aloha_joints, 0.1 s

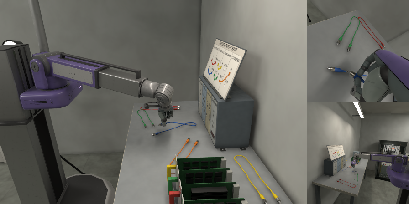R joints 26 82 200 30 -94 -122, 654 -196 58, 9 -7 -99, -5 100 -8, 0, tips 18 38 104, 19 56 103, 7 33 70, -8 29 64, -17 31 57. Torso joints 704. Base. Camera 628 -1193 589, -2 93 -37, 100 0 -5
[0.448, 1.428, 0.200, 0.531, -1.649, -2.122, 0.00, 0.018, 0.038, 0.104, 0.019, 0.056, 0.103, 0.007, 0.033, 0.070, -0.008, 0.029, 0.064, -0.017, 0.031, 0.057, 0.704, 0.000, 0.000, 0.000]

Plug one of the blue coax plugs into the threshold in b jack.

[0.458, 1.426, 0.162, 0.631, -1.459, -1.981, 0.00, 0.021, 0.061, 0.085, 0.025, 0.035, 0.087, 0.007, 0.033, 0.070, -0.009, 0.029, 0.063, -0.017, 0.031, 0.057, 0.704, 0.000, 0.000, 0.000]
